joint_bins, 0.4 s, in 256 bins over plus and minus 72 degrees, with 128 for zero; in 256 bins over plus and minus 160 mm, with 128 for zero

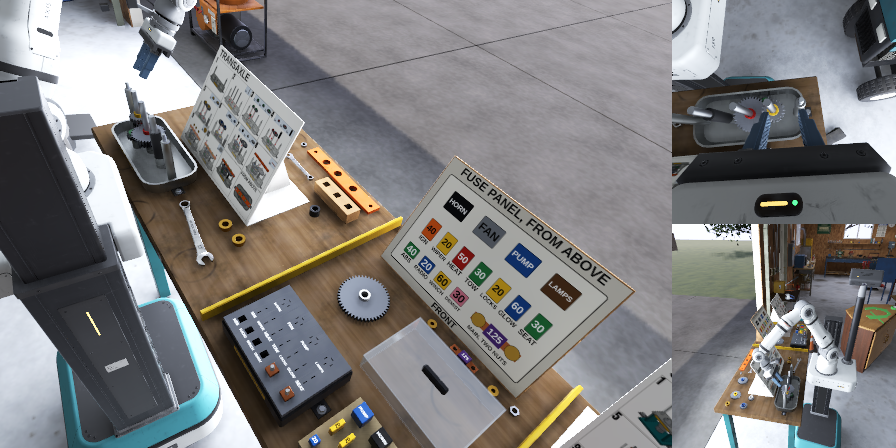R joints 51 27 108 20 75 24, 370 -262 205, -4 57 -82, 100 8 0, 39. Torso joints 578. Base. Camera -777 -122 774, 56 -43 -71, -49 -86 13

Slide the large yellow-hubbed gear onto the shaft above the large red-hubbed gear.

136 146 93 140 135 154 89 128 128 128 128
